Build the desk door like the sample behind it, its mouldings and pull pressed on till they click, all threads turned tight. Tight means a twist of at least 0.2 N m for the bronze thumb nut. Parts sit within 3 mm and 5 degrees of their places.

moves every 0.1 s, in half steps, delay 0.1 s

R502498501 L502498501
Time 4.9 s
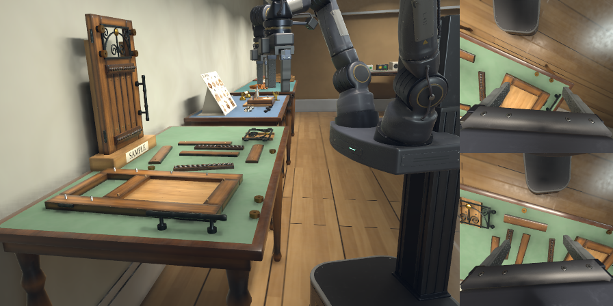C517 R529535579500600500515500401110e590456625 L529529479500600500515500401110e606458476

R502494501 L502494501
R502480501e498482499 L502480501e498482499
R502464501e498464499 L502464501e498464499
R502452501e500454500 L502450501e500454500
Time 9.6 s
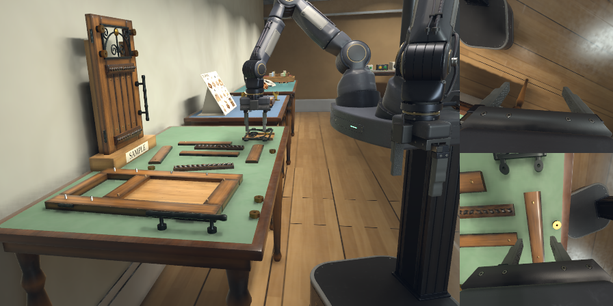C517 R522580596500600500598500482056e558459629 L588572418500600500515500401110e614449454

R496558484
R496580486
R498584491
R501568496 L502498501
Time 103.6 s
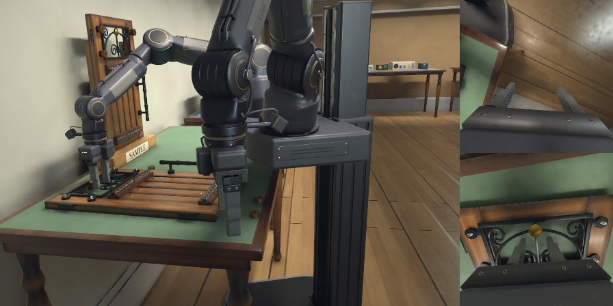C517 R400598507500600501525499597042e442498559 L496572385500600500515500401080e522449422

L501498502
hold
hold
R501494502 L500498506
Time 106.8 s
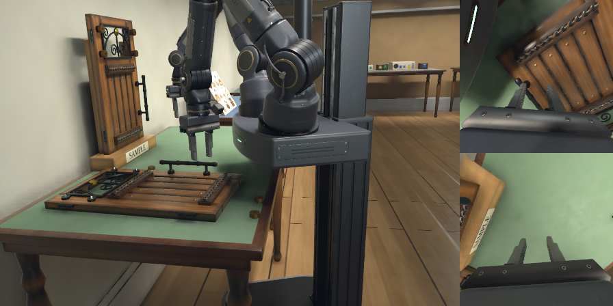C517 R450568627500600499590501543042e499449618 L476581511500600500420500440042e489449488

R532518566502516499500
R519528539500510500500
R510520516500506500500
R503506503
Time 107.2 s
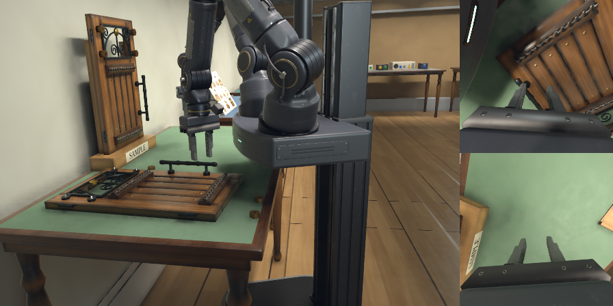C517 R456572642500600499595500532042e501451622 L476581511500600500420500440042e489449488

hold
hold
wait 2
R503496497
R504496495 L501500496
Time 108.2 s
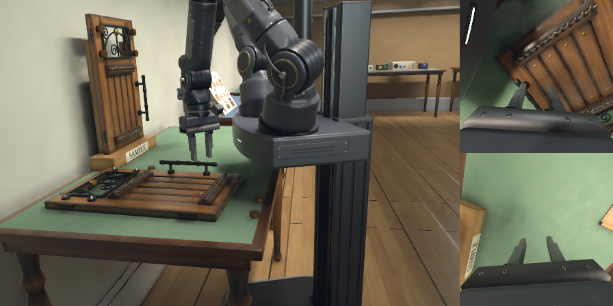C517 R457572642500600500595500531042e501452623 L476581510500600500420500440042e489449488

B498498500
B494494500
B487488500
B480481500
L504498501 B473474500
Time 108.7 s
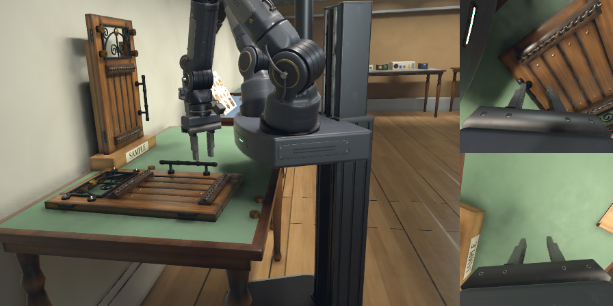C517 R459572645500600500595500531042e503452626 L478581513500600500420500440042e491449491

B467468500
B462464500
B459460500
B455456500
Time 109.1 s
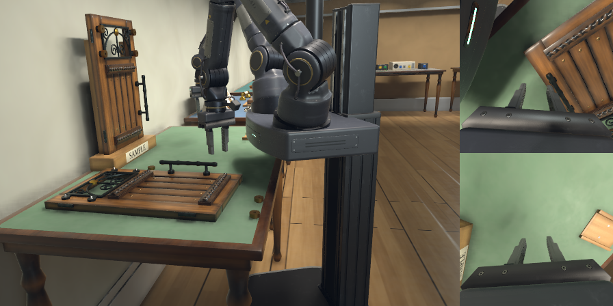C517 R471572660500600500595500531042e515452640 L490581528500600500420500440042e503449506

B452454500
B450453499
R502498499 B451453499
B450452500
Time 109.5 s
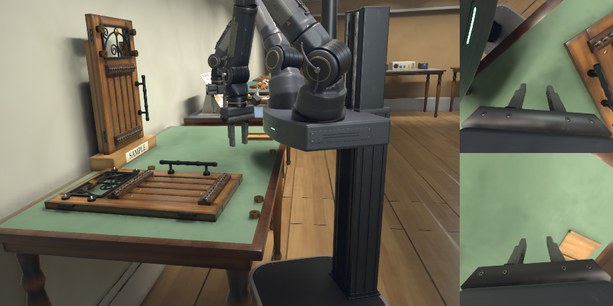C517 R488572683500600500595500531042e532452663 L507581551500600500420500440042e520449528

B453454500
B454455500
B459460500
B462463500
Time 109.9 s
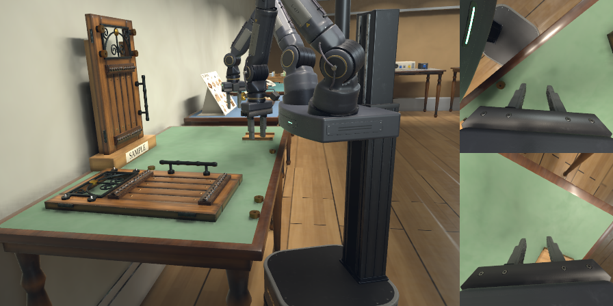C517 R505572706500600500595500531042e549452686 L524581574500600499420500440042e537449551

B467469500
B472474500
B479480500
B486486500
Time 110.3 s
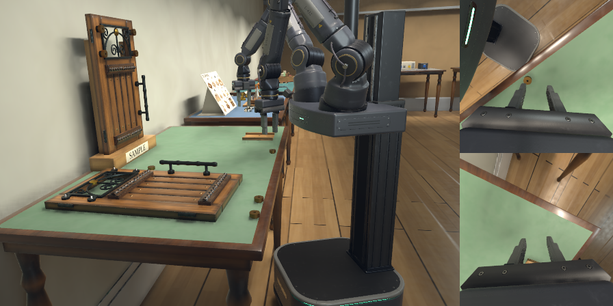C517 R518572722500600500595500531042e561452702 L537581590500600499420500440042e549449567

B493493500
hold
hold
hold
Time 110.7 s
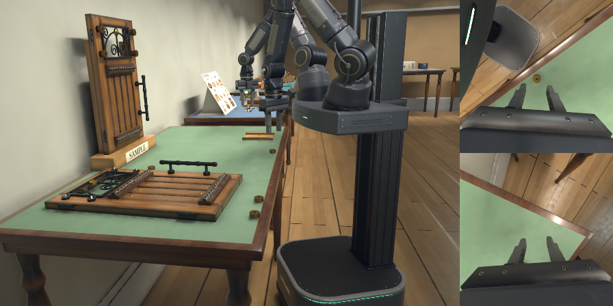C517 R521572726500600500595500531042e565452706 L540581594500600500420500440042e553449571

hold
hold
hold
hold
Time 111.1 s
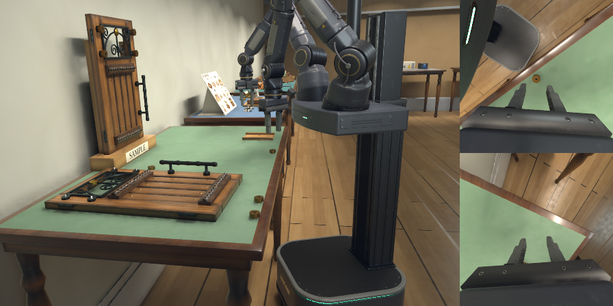C517 R521572726500600500595500531042e564452706 L539581594500600500420500440042e553449571

L499528502
L496558505
L496578507
L499578504
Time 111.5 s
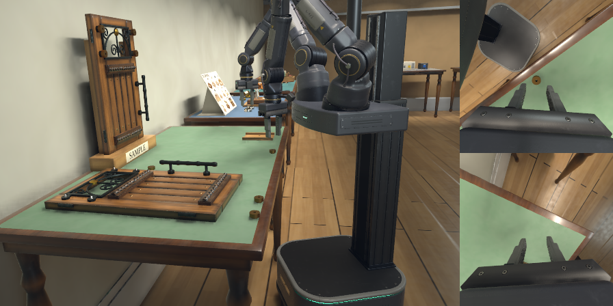C517 R521572726500600500595500531042e564452706 L539588595500600500420500440042e549453577

L500564500
L501540498
L502520499
hold
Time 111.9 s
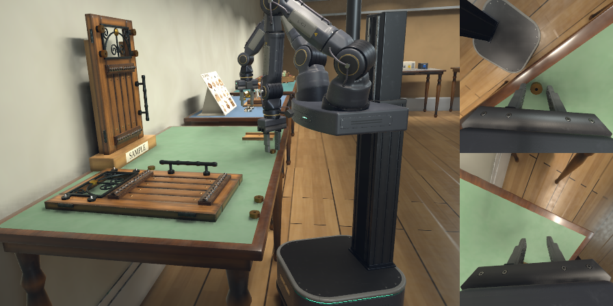C517 R520572726500600500595500531042e564452706 L538601595500600500420500440042e542465587

hold
hold
L501498498502500501493
hold
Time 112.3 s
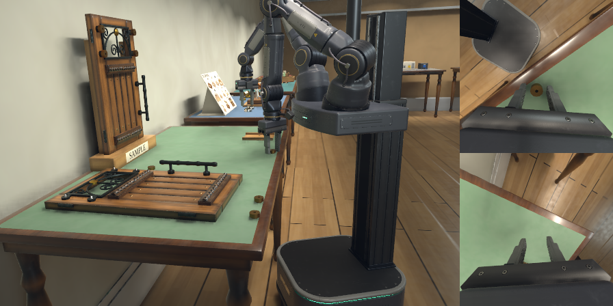C517 R520572726500600500595500531042e564452706 L538602595500600500420500440042e542465588

hold
hold
L502500501500500500493
hold
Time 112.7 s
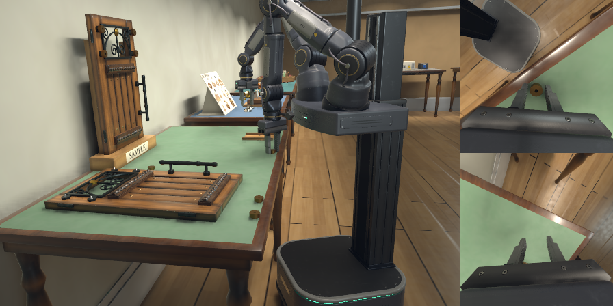C517 R520572726500600500595500531042e564452706 L538602595500600500420500440029e542465588

L502498499500500500493
hold
L502496499500500500493
L501484498
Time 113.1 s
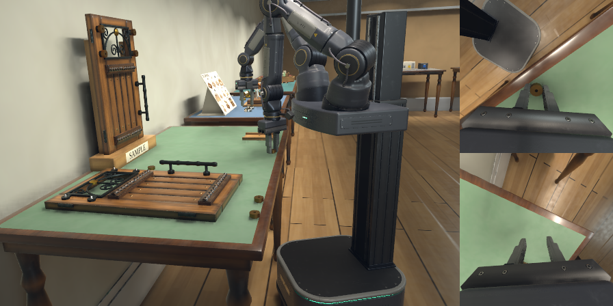C517 R520572726500600500595500531042e564452706 L538602595500600500420500440025e542465588

L499468496
L484450483
L468442467499498502500
L448450451500494500500
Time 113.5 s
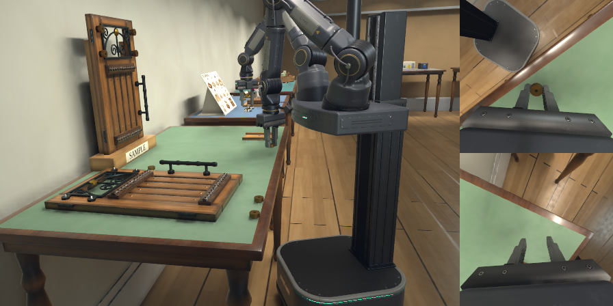C517 R521572726500600500595500531042e564452706 L536594593500600500420500440025e544460581

L435464439500492500500
L427476432500492500500
L425482429500494500500
L427486432500494500500
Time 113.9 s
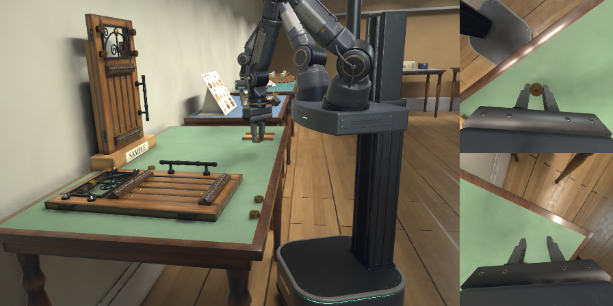C517 R520572726500600500595500531042e564452706 L522587580500600500423500436025e543456560

L425486429499492502500
L427488430499492502500
L425488429500494500500
L425488431498494499500
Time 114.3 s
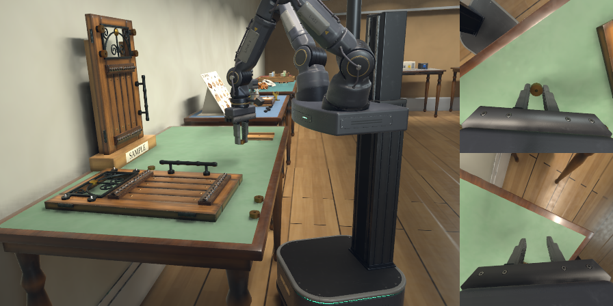C517 R520572726500600500595500531042e564452706 L505584565500600500427500432025e541459544

L428488434499494502500
L443488445499494502500
L462492459
L481496480
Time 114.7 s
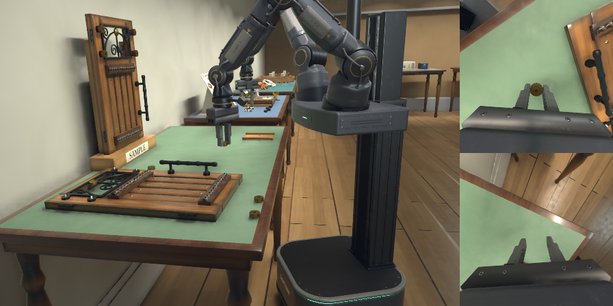C517 R520572726500600500595500531042e564452706 L491582552500600500430500429025e539463535

L494498492
hold
hold
B503500500
B511501500
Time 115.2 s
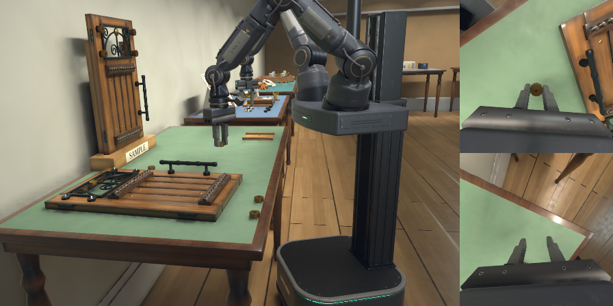C517 R520572726500600500595500531042e564452706 L489582551500600499430500429025e539464534

B523502500
B535503499
B546504499
B554505500
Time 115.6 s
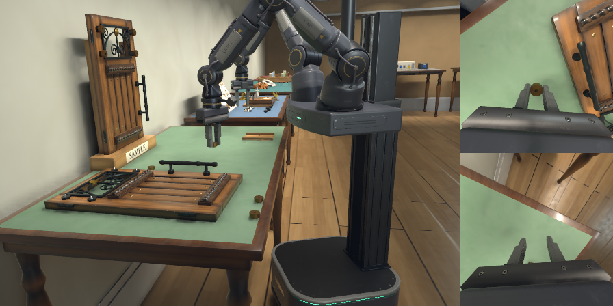C517 R512572724500600500595500531042e556452704 L481581549500600499429499429025e530464532

B560506500
B563506499
B565506499
B563505500
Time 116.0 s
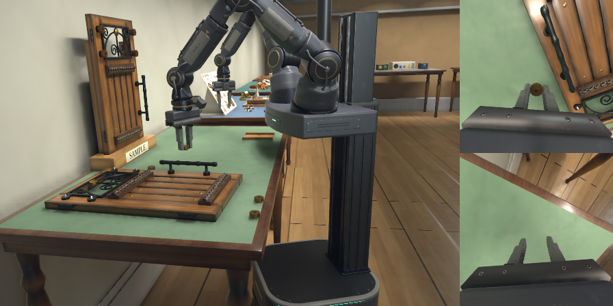C517 R488572718500600500595500531042e531452698 L456582543500600499429500429025e505464526

B559505500
B553505500
L502498499 B543504499
B534503500
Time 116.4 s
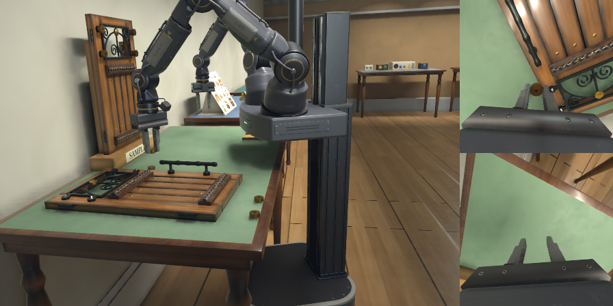C517 R462573712501600500595500531042e507452692 L431582537500600499429500429025e481464520

B522502500
hold
hold
hold
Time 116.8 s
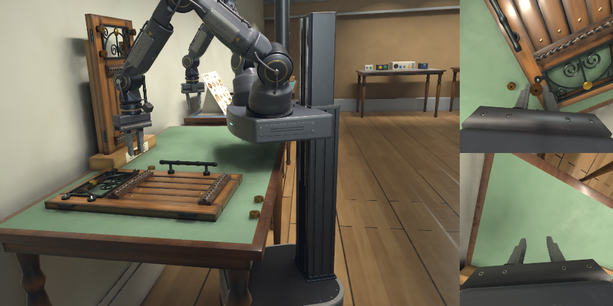C517 R452572709501600500595499531042e497452690 L421582534500600499429500429025e470464517

hold
hold
hold
hold
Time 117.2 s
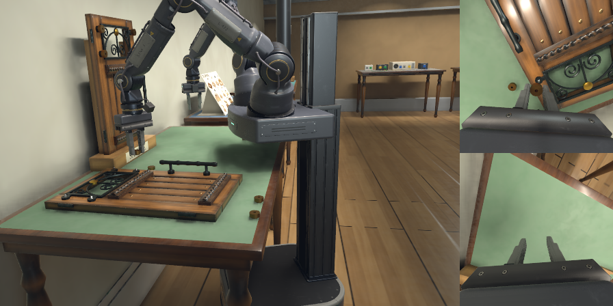C517 R453572709500600500595500531042e497452690 L421582534500600499429500429025e471464517

hold
L495522496
L487546496
L489552497500498500500
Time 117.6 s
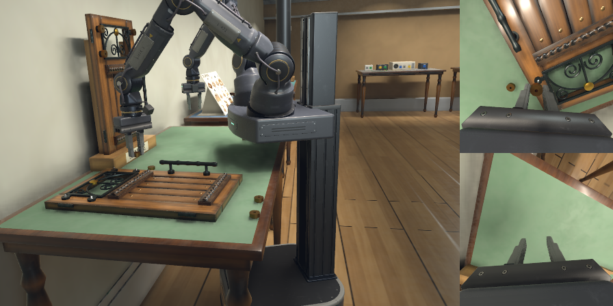C517 R453572709500600500595500531042e497452690 L420585534500600499429500429025e470466518

L497544497
R502498499 L502530499
L502518499500508500500
L501508498500544500500
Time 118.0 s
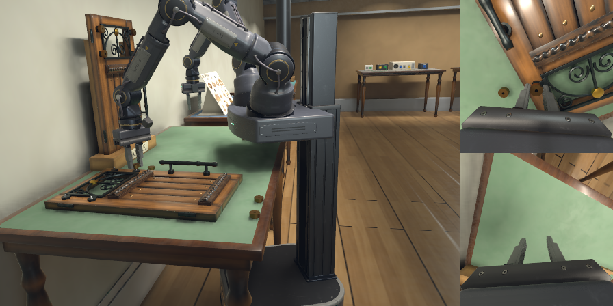C517 R453572709500600500595500531042e497452690 L419594534500600499430500429025e465473518

L501502498500582500500
L501502498500600500500
L501502498502598501500
L501502498502562501500
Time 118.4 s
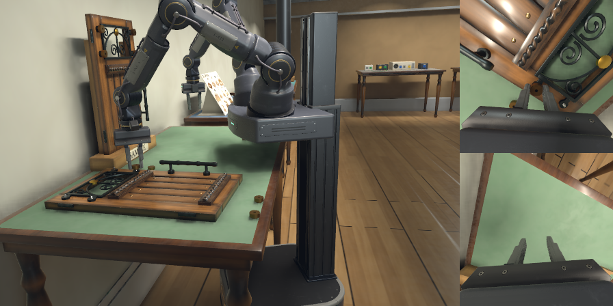C517 R453572709500600500595500531042e497452690 L419594534500600499402500480025e465475514

L501502498500526500500
hold
hold
L499502498500500500517
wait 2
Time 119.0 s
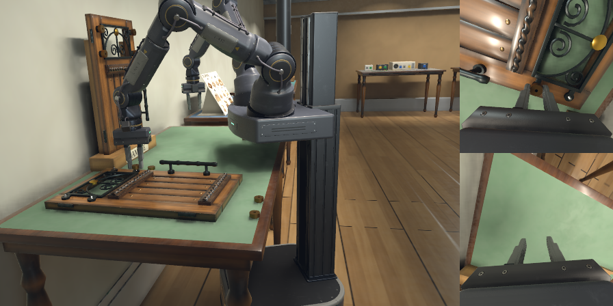C517 R453572709500600500595500531042e497452690 L419594534500600499400500499025e465476511

hold
hold
hold
L504494499
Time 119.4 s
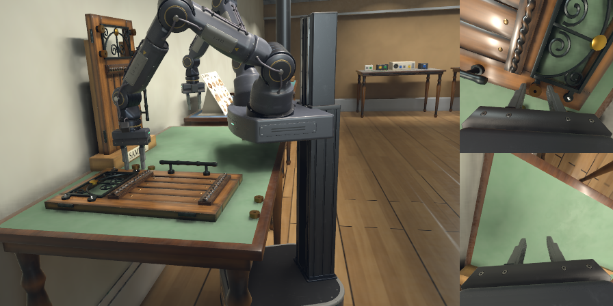C517 R453572709500600500595500531042e497452690 L419595534500600499400500499042e465477511

L504482499
L505466497
L521450487
L543444475
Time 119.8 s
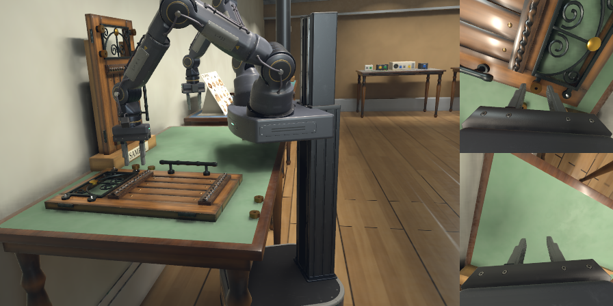C517 R453572709500600500595500531042e497452690 L420590534500600499400500499042e466474510

L567456458502498501500
L583478448502496501500
L588494443500496500500
L588502445
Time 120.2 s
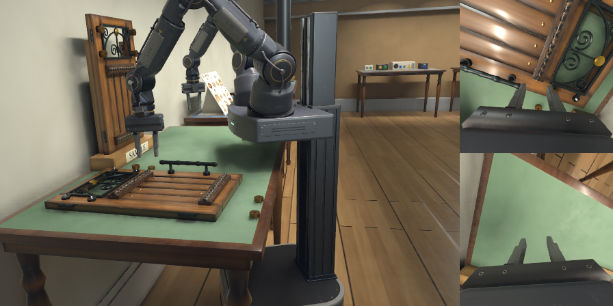C517 R453572709500600500595500531042e497452690 L434582524500600500400500498042e478463504

L590506444500498500500
L590506444500498500500
L592506444500498500500
L590508446501498498500
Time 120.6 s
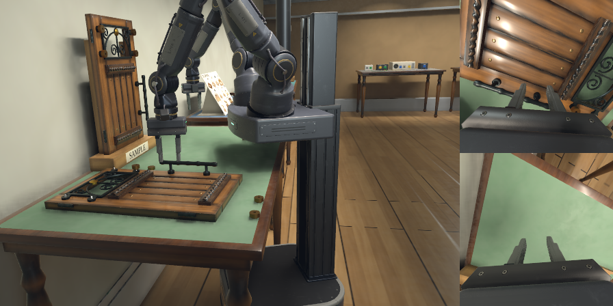C517 R453572709500600500595500531042e497452690 L454583512499600500400499496042e488457499

L588508445501496498500
L591508442
L592506444500498500500
L590506446500498500500
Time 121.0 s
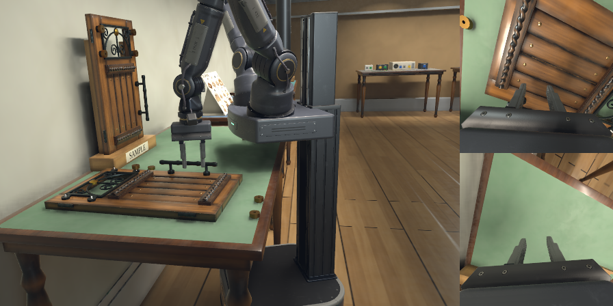C517 R453572709500600500595500531042e497452690 L473585501500600500400500494042e499454493

L588506445500498500500
L590508444500496500500
L590508444
L588506445
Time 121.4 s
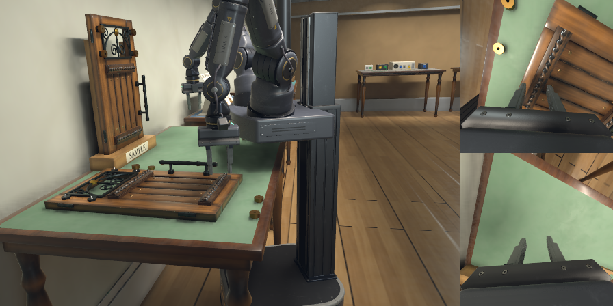C517 R453572709500600500595500531042e497452690 L492587489499600500400499492042e510452488

L587506447498498499500
L585506448
L572504455500498500500
L552502468
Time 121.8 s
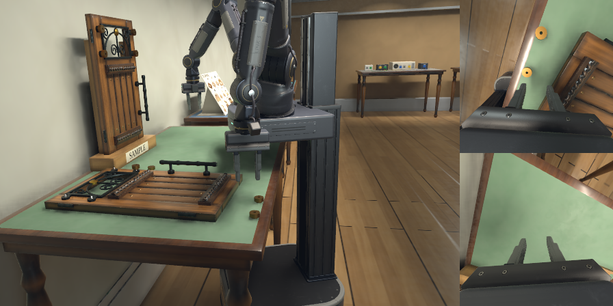C517 R453572709500600500595500531042e497452690 L510588478499600500400499491042e524453483

L530502482
L510500495
hold
hold
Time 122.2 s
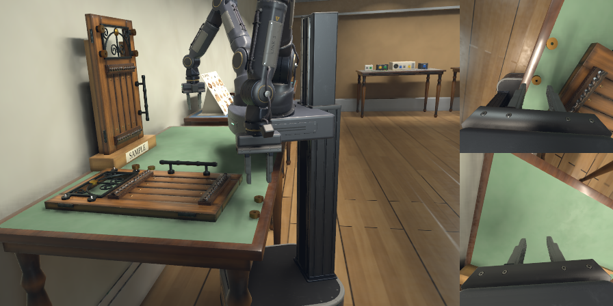C517 R453572709500600500595500531042e497452690 L515589475499600500400499491042e531454481

L500500500500498500500
hold
L502510501
L502528501
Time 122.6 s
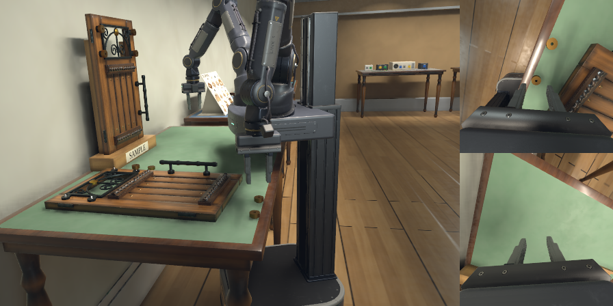C517 R453572709500600500595500531042e497452690 L515589474500600500401500490042e531454481

L500544500
L500550500
L501544498
L502532499
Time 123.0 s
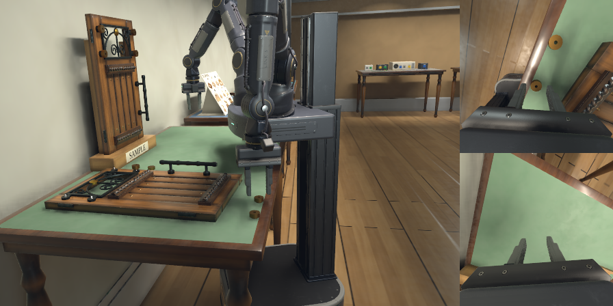C517 R453572709500600500595500531042e497452690 L515598475500600500401500490042e522461476

L502518499
hold
L502500501
hold
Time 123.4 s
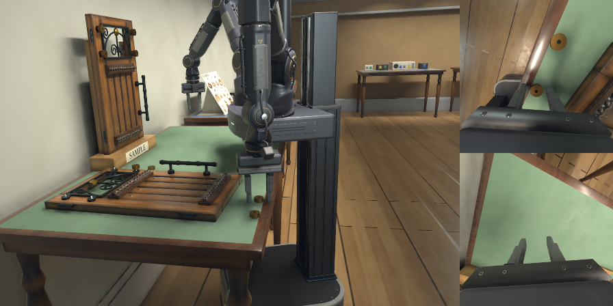C517 R453572709500600500595500531042e497452690 L515602474500600500401500490042e515465474

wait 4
L501500502
hold
hold
hold
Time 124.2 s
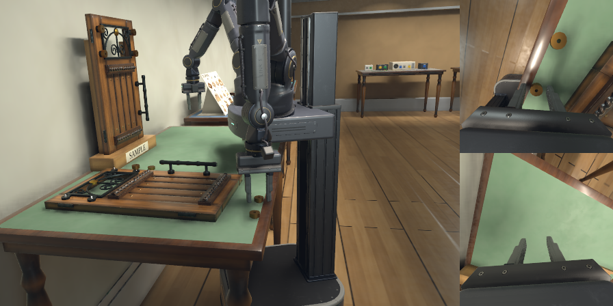C517 R453572709500600500595500531042e497452690 L515602475500600500401500490042e514465474

L502498501500500500493
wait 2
L501500498
L501500498500500500493
hold
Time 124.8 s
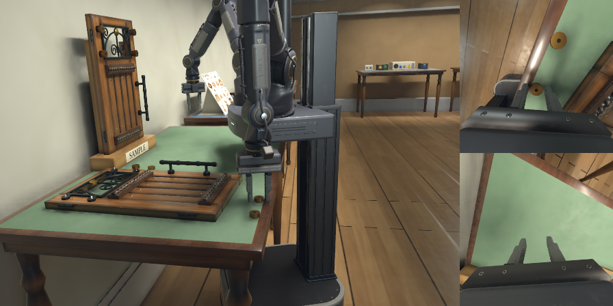C517 R453572709500600500595500531042e497452690 L515602475500600500401500490035e514465474

L502500501500500500493
hold
L502500501500500500493
hold
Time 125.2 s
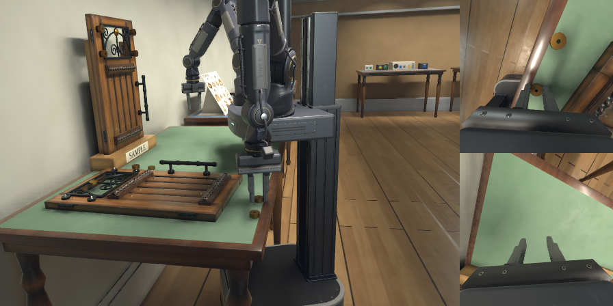C517 R453572709500600500595500531042e497452690 L515602475500600500401500490024e514465474

L502496501
L502484501
L496468501
L477452501500498500500
L451444502
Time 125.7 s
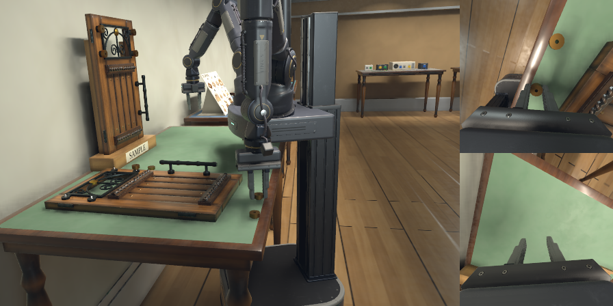C517 R453572709500600500595500531042e497452690 L515599475500600500401500490024e518462476

L426456503500498500500
L406472501500496500500
L398486500500494500500
L396492500
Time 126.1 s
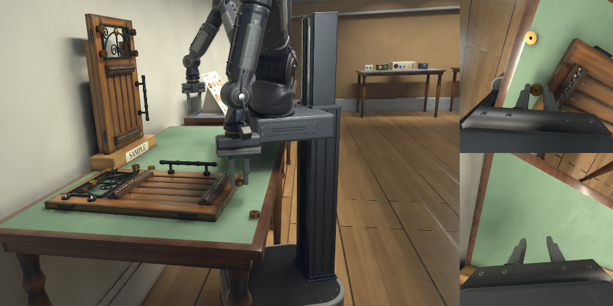C517 R453572709500600500595500531042e497452690 L500589475500600500401500487024e521456481

L395496502501496502500
L395496502499494502500
L399496501
L398494500499496502500
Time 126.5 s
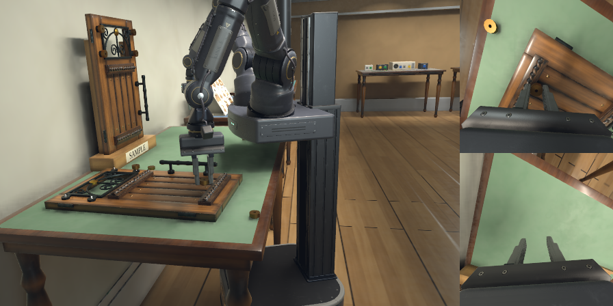C517 R453572709500600500595500531042e497452690 L477588475500600500401500483024e511459480

L396494500501496502500
L398496500500496500500
L398496500500496500500
L398496500499496502500
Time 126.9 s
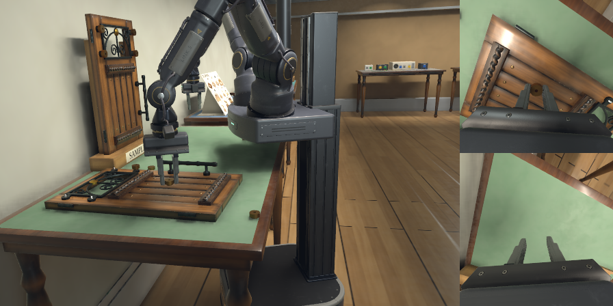C517 R453572709500600500595500531042e497452690 L454587475500600500402500481024e500465480

L395494502499494502500
L399494503
L397496502499496502500
L398498500499496502500
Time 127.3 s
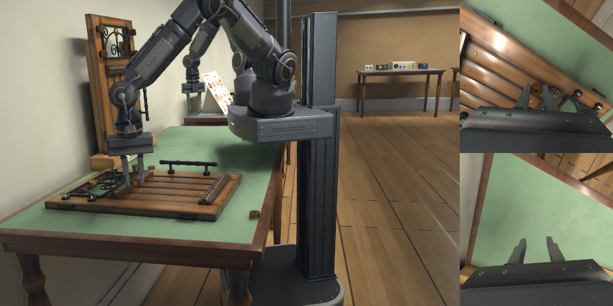C517 R453572709500600500595500531042e497452690 L431586475500600500403500477024e488474482

L398502498499496502500
L404510500499496502500
L431522500
L463528499499498502500
